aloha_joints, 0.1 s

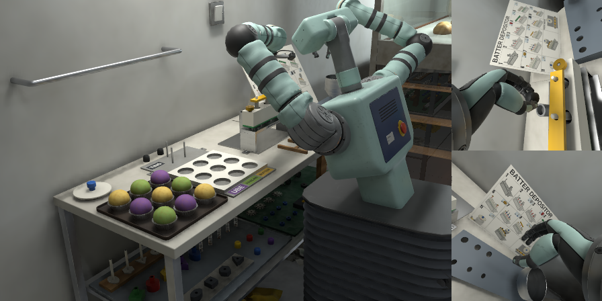R joints 95 130 -41 114 141 -97 56, 422 -420 271, 0 0 -100, 100 -9 0, 35, tips 13 15 104, 20 63 105, 6 63 105. L joints 153 35 -96 92 120 -66 59, 511 -124 208, 13 12 -98, -68 74 0, 15, tips 12 -25 104, 21 -53 106, 5 -53 105. Torso joints 92. Base. Camera -373 1251 592, 57 -74 -37, -80 -60 -4
[2.662, 0.609, -1.680, 1.602, 2.087, -1.144, 1.034, 0.19, 0.012, -0.025, 0.104, 0.021, -0.053, 0.106, 0.005, -0.053, 0.105, 1.663, 2.265, -0.722, 1.996, 2.465, -1.687, 0.977, 0.44, 0.013, 0.015, 0.104, 0.020, 0.063, 0.105, 0.006, 0.063, 0.105, 0.092, 0.000, 0.000, 0.000]

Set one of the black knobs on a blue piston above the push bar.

[2.701, 0.520, -1.626, 1.555, 2.118, -1.261, 1.203, 0.00, 0.015, -0.045, 0.098, 0.019, -0.043, 0.102, 0.005, -0.045, 0.102, 1.662, 2.262, -0.722, 1.997, 2.462, -1.685, 0.978, 0.44, 0.013, 0.014, 0.105, 0.020, 0.063, 0.105, 0.006, 0.063, 0.105, 0.092, 0.000, 0.000, 0.000]
